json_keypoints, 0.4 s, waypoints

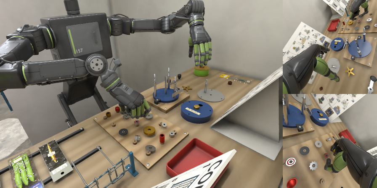R 536 -65 47, -1 1 -100, 87 49 -1, 17, tips 17 24 106, 17 70 107, 6 43 74, -10 40 66, -21 39 60. L 536 292 170, -1 1 -100, -77 64 1, 96, tips 15 12 123, 21 -106 124, 4 -106 125, -13 -107 122, -28 -104 102. Base. Camera 920 -343 408, -67 55 -49, 66 75 -7
{"right": {"points": [537.2, -66.0, 167.4, 519.7, -74.5, 47.5, 552.0, -56.2, 47.3], "thumb": [16.9, 24.3, 106.2], "index": [17.1, 69.7, 107.2], "middle": [5.9, 43.3, 73.9], "ring": [-9.9, 40.2, 65.9], "little": [-21.3, 39.0, 59.7]}, "left": {"points": [536.6, 290.8, 290.4, 491.0, 329.0, 171.1, 580.1, 254.6, 169.8], "thumb": [15.1, 12.0, 123.1], "index": [21.1, -105.7, 124.2], "middle": [4.0, -106.2, 125.3], "ring": [-12.5, -106.9, 121.5], "little": [-28.1, -104.4, 102.2]}, "base": [0.0, 0.0, 0.000]}

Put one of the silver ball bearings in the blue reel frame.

{"right": {"points": [538.0, -64.4, 163.6, 521.0, -73.2, 43.5, 554.6, -53.9, 43.6], "thumb": [16.9, 23.3, 106.5], "index": [16.9, 70.9, 107.4], "middle": [5.8, 43.4, 74.3], "ring": [-10.1, 40.4, 66.2], "little": [-21.0, 38.8, 59.9]}, "left": {"points": [536.3, 290.5, 291.0, 490.8, 328.7, 171.6, 579.9, 254.4, 170.3]}, "base": [0.0, 0.2, 0.000]}
